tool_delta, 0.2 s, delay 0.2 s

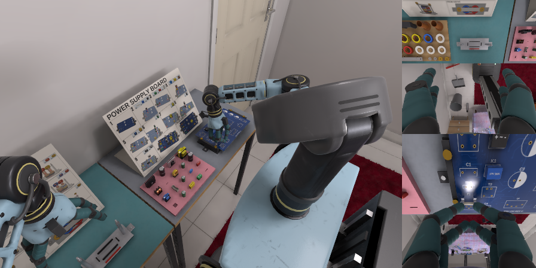R 104 748 667, 25 95 -18, 60 0 80, 14, tips 18 -15 131, 19 15 131, -19 6 129, -19 -6 129. L -269 495 164, 0 100 0, 61 0 79, 112, tips 19 66 131, 19 -66 131, -19 -66 131, -19 66 131. Base. Camera 814, 1 73 68, 100 -2 0

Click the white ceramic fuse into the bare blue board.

R502500507500500500486t500507498i500488496m500495498r500505498 L500500500 B500500500
